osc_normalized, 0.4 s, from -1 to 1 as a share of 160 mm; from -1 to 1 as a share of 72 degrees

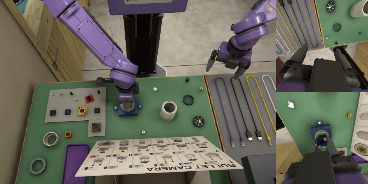R 492 -110 75, 0 0 -100, 100 0 0, 36. L 440 252 174, 0 0 -100, -39 -92 0, 94. Base. Camera 833 -86 796, -46 3 -89, 6 100 0

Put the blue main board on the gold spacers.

[0.000, 0.002, -0.001, 0.000, 0.000, 0.000, 0.30, 0.000, 0.000, 0.000, 0.000, 0.000, 0.000, -1.00, 0.000, 0.000, 0.000]
